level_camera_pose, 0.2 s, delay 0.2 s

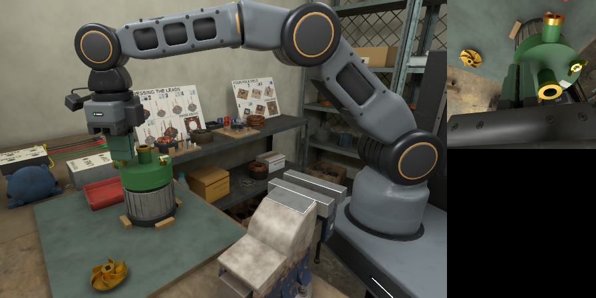R -199 169 454, 0 100 0, 18 0 98, 2. Base. Camera 1259, -1 34 94, 100 2 0
R450542363500600500518500598002 B500500500

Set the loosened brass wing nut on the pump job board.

R453535364492600499535504594003
